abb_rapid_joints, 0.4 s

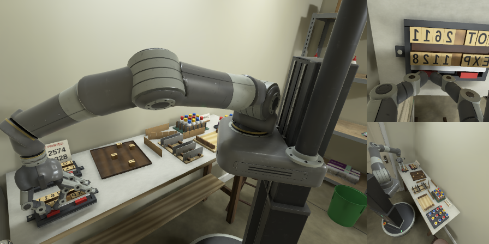R joints -54 73 -55 74 38 76 101, 662 263 49, -2 -3 -100, -63 -77 4, 3, tips 0 -12 174, 30 120 161, 0 14 178, -30 124 157. Torso joints 861. Base. Camera 186 667 571, 15 -91 -39, -98 -18 6
MoveAbsJ [-53.8,73.4,-54.5,73.7,37.7,75.5,101.5], vmax, fine, tool0;
g_MoveTo 2.6;
Set_thumb [0.0,-12.0,174.5];
Set_index [30.3,119.8,161.3];
Set_middle [0.0,13.8,178.1];
Set_ring [-30.3,124.3,157.2];
Set_torso [860.9];
Set_base [0.0,0.0,0.0];

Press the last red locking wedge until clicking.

MoveAbsJ [-54.2,72.1,-54.9,74.6,36.1,76.6,101.3], vmax, fine, tool0;
g_MoveTo 12.6;
Set_thumb [0.0,-27.3,181.2];
Set_index [30.3,122.7,158.7];
Set_middle [0.0,9.9,177.3];
Set_torso [859.6];
Set_base [-0.1,0.0,0.0];
